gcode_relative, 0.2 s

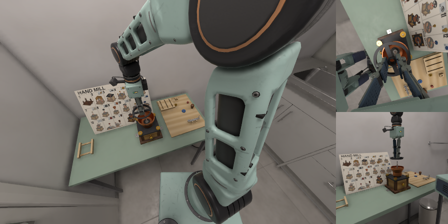R 376 273 255, 0 0 -100, 97 25 0, 23. Base. Camera -3 135 690, 64 0 -77, 0 -100 0

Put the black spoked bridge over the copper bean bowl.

G91 G1 X9.1 Y-4.9 Z-10.3 A0.0 B0.0 C0.0 S0.0
